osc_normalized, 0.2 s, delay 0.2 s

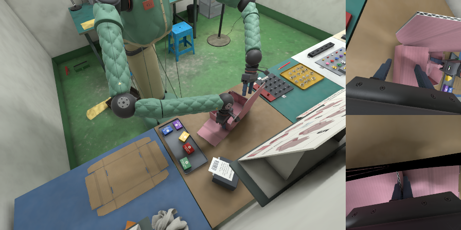R 806 -143 21, 18 -1 -98, 3 -100 2, 2. L 797 96 107, 30 -44 -85, -16 -90 40, 62. Base. Camera 990 -685 905, -45 37 -81, 73 68 -9

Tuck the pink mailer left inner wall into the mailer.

[0.000, 0.000, 0.000, 0.000, 0.000, 0.000, 1.00, -0.017, -0.045, -0.057, 0.112, -0.111, 0.055, 0.00, 0.000, 0.000, 0.000]
